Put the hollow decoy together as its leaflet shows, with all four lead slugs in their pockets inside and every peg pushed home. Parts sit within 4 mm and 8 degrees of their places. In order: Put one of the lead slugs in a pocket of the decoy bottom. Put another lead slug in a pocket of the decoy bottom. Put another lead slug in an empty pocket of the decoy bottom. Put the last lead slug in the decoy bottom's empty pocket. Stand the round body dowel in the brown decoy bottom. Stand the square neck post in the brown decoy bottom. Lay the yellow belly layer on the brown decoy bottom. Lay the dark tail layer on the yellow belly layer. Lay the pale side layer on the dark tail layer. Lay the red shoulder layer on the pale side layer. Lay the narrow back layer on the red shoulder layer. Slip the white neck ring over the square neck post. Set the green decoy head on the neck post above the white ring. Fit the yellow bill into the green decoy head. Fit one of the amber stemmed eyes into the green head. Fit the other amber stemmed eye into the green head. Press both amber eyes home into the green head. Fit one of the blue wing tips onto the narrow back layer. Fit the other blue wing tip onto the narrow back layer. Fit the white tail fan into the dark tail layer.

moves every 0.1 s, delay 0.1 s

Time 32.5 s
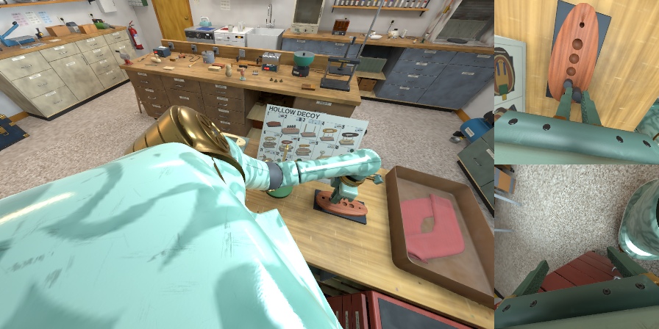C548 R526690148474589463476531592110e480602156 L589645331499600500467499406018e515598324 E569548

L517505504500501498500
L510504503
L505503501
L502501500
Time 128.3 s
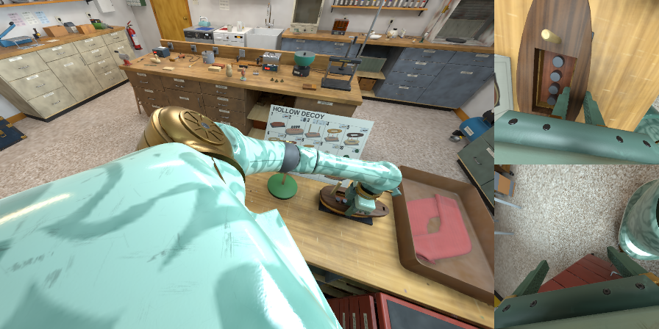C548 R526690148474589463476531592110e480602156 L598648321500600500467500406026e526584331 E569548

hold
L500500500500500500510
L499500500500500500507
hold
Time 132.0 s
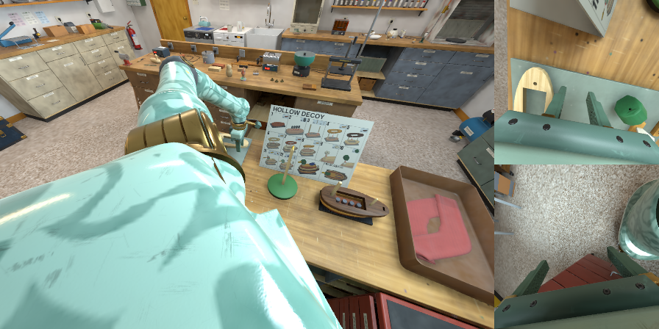C548 R526690148474589463476531592110e480602156 L492644406500600499472499404039e458544361 E569548

L499506521
L500506513
L500505507
L500503503
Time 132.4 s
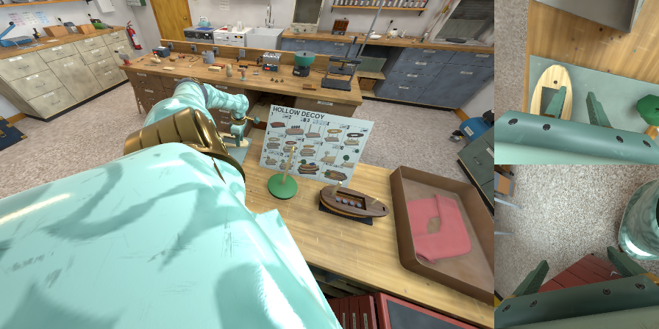C548 R526690148474589463476531592110e480602156 L492646417500600499472499404039e463555361 E569548

L500502501
hold
hold
hold
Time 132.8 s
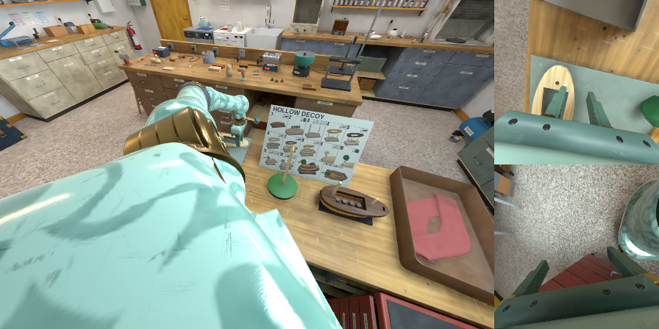C548 R526690148474589463476531592110e480602156 L492648418500600500472500404039e464557361 E569548

B498502500
B493506500
B486512500
B480517500
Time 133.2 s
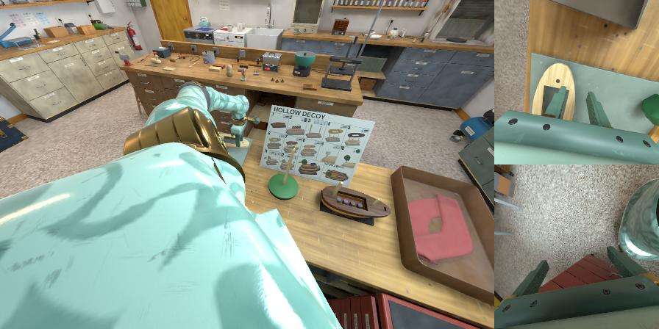C548 R526690148474589463476531592110e480602156 L491647418500600500472500404039e464557361 E569548

B477520500
B477519500
B480517500
B485512500
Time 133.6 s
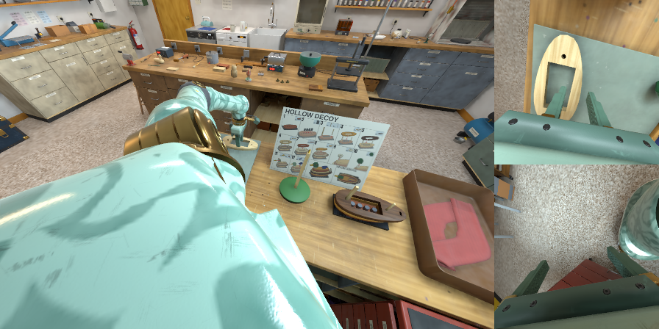C548 R527690148475589463476531592110e481602156 L492648417500600500472500404039e464557361 E569548

B493506500
hold
hold
hold
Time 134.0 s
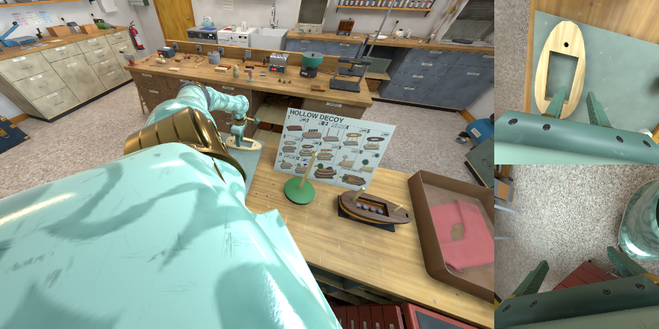C548 R526690148475589463476531592110e480602156 L492647418500600500472500404039e464557361 E569548

hold
hold
hold
hold
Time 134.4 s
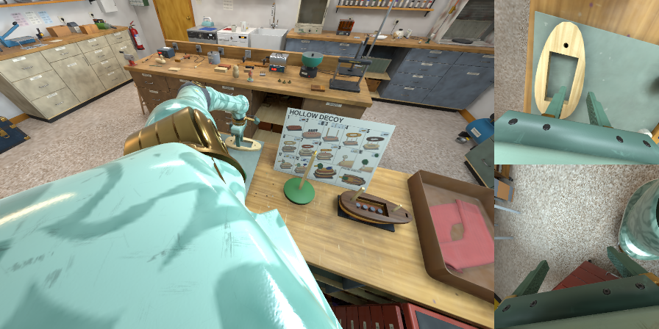C548 R527690148475589463476531592110e480602156 L492648418500600500472500404039e464557361 E569548

L498507499
L496514499
L497520499
L499522499
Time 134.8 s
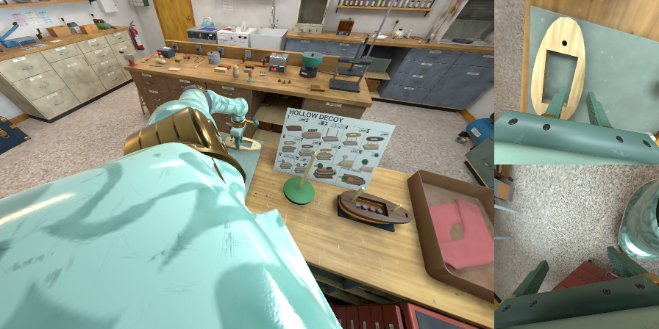C548 R526690148475589463476531592110e480602156 L491651417500600500472500404039e464559361 E569548

L500516500
L500508500
L500503500
hold
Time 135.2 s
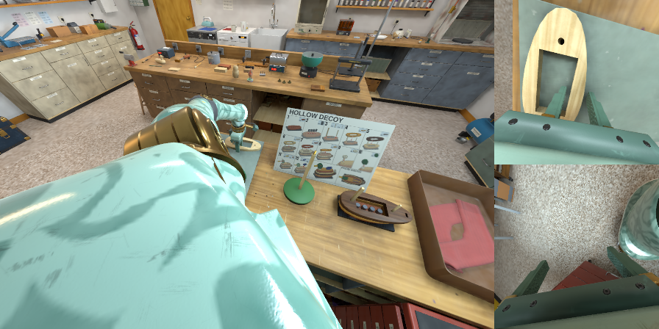C548 R526690148474589463476531592110e480602156 L491657417500600500472500404039e468566359 E569548

hold
L500499500500500500461
hold
hold
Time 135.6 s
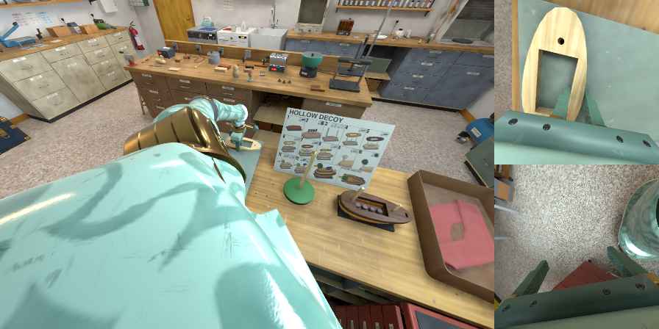C548 R526690148474589463476531592110e480602156 L491658417500600500472500404023e468566359 E569548

hold
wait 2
L500493499
L500485499
L499472498500499499500
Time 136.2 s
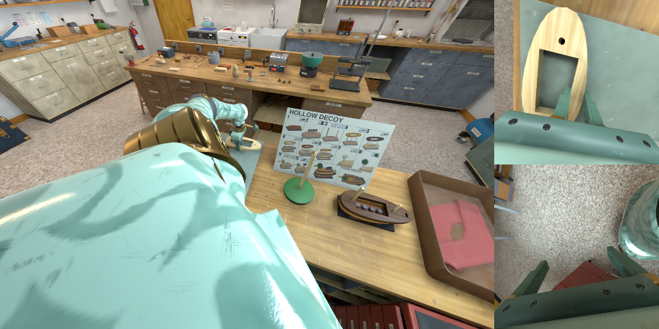C548 R526690148474589463476531592110e480602156 L491656417500600500472500404022e467565359 E569548

L498460494500496499500
L496451488500491500500
L495446481500486500500
L493444475499482500500
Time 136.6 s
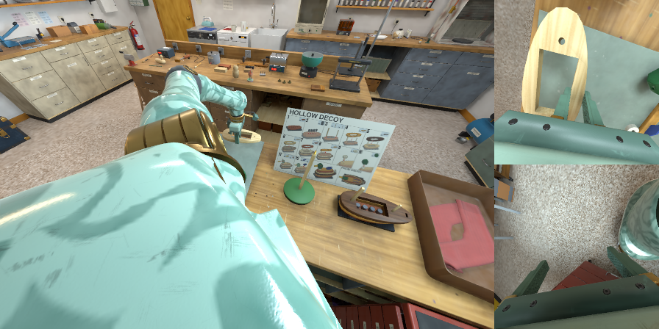C548 R526690148474589463476531592110e480602156 L490639414500600501481501402022e459547361 E569548

L491444470499480500500e490428488
L490444466499480500500e491431481
L488445463499480500500e493434475
L488445461499479500500e495437469
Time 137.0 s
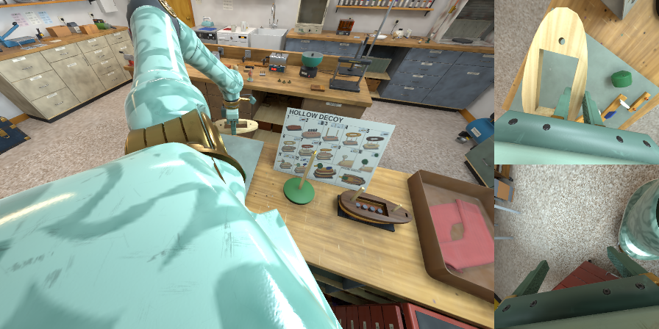C548 R526690148474589463476531592110e480602156 L486615401500600501510501400022e454516357 E569548

L488446460499479500500e493444464
L489448461499480500500e483456460
L489453463499482500500e473471459
L490462469499486500500e471484465
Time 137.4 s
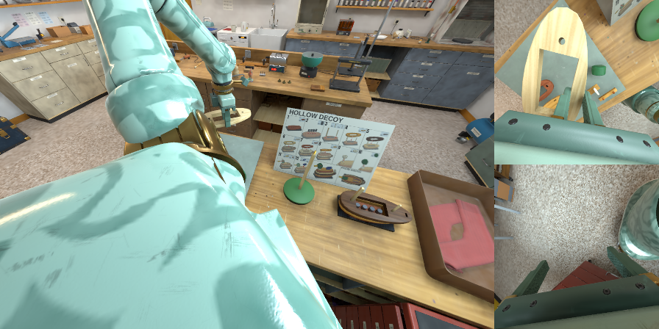C548 R526690148474589463476531592110e480602156 L481593385500600501538501408022e450492342 E569548

L492472476499490500500e475492473
L494483484499494500500e482498482
L496491490e488501489
L498496494e491503495
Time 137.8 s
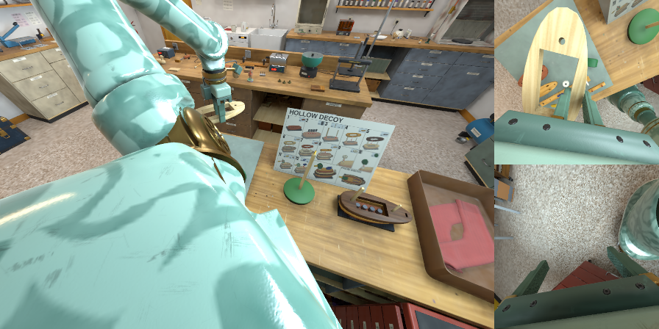C548 R526690148475589463476531592110e480602156 L478583376500600500550500413022e440487329 E569548

Le493504498
L500500499
hold
hold
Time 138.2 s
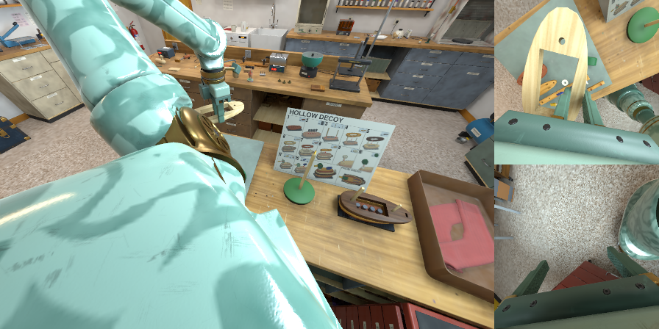C548 R526690148475589463476531592110e480602156 L477582374500600500550500413022e437488328 E569548

hold
B500500498
B502499490
B504497480
B506495469
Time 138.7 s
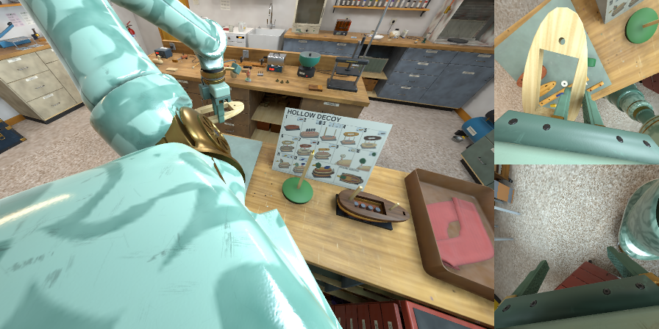C548 R527690148475589463476531592110e481602156 L477582374500600500550500413022e438488328 E569548

B507494458
B509493449
B510491441
B512490434
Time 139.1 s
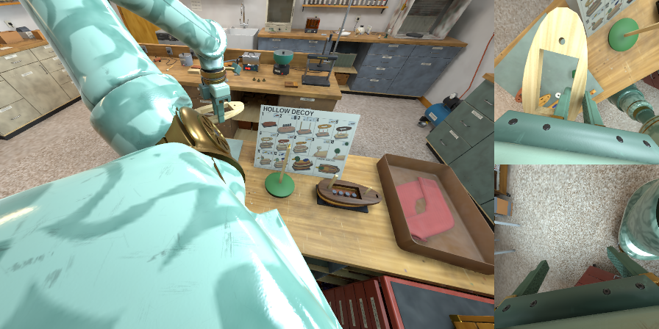C548 R527690148475589463476531592110e481602156 L477582374500600500550500413022e435488327 E569548

B513489428
B513489423
B514488420
B514488419
